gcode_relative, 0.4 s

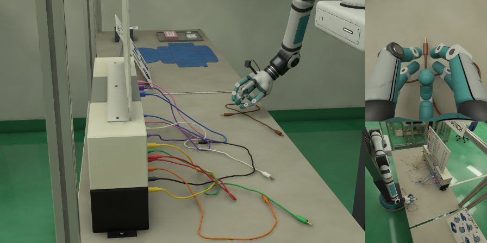R 271 -534 50, 75 12 -66, -43 -67 -61, 28, tips 0 -25 147, 23 -7 147, 12 16 147, 13 -17 93, -19 -6 146. Base. Camera 738 1420 716, -12 -93 -35, -99 12 0

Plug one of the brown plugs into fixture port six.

G91 G1 X28.9 Y3.3 Z-19.7 A0.1 B0.1 C0.5 S28.1
